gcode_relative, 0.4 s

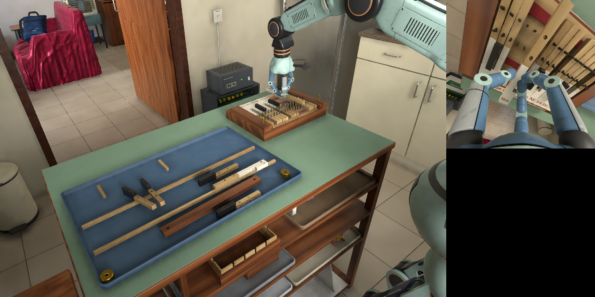R 668 -45 910, 0 -6 -100, 1 100 -6, 7, tips 0 -17 146, 6 6 144, -6 6 144. Base. Camera -158 784 1415, 70 -46 -55, -57 -82 -5

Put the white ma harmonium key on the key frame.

G91 G1 X0.0 Y0.8 Z-14.2 A-3.0 B0.0 C-1.7 S0.0
